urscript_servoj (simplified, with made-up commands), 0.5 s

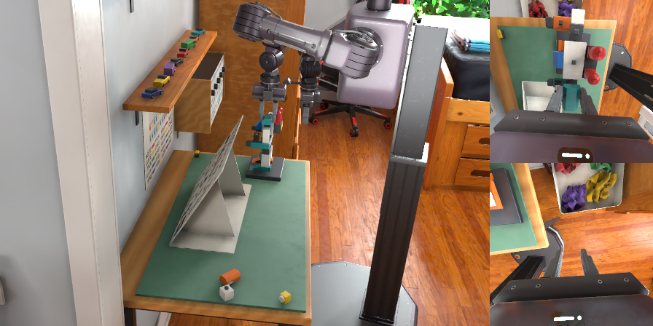R joints 92 80 -125 126 -63 -18 -59, 304 -320 139, 0 0 -100, 18 -98 0, 36. L joints 104 8 -111 106 -69 8 107, 378 -20 241, 0 0 -100, -99 -17 0, 31. Torso joints 760. Base. Camera -101 1712 954, 27 -85 -45, -94 -32 4
right: servoj([1.6123, 1.3964, -2.1750, 2.1918, -1.0912, -0.3125, -1.0309])
right: rq_move(172)
left: servoj([1.8117, 0.1473, -1.9288, 1.8570, -1.1972, 0.1409, 1.8633])
left: rq_move(182)
set_torso([0.760])
set_base([0.000, 0.000, 0.0000])

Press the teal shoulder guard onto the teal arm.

left: servoj([1.7719, 0.1280, -1.9562, 1.8290, -1.1748, 0.1046, 1.8529])
left: rq_move(196)
set_base([0.000, 0.000, 0.0004])
